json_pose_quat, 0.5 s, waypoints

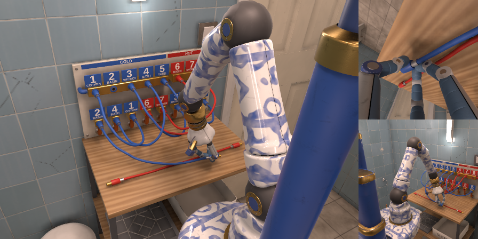R 414 -116 40, -4 -33 -94, 100 4 -5, 7, tips 0 -26 145, 2 0 145, -7 1 147. Base. Camera -172 389 675, 70 -46 -54, -52 -85 4
{"arm": {"position": [0.414, -0.116, 0.040], "rotation": [0.102, 0.678, 0.715, -0.134], "gripper": 0.007, "thumb": [0.000, -0.026, 0.145], "index": [0.002, 0.000, 0.145], "middle": [-0.007, 0.001, 0.147]}, "base": [0.000, 0.000, 0.000]}

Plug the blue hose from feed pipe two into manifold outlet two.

{"arm": {"position": [0.430, -0.059, 0.136], "rotation": [0.142, 0.446, 0.879, -0.093], "gripper": 0.034, "thumb": [0.000, 0.003, 0.130], "index": [-0.031, -0.017, 0.111], "middle": [0.032, -0.018, 0.109]}}
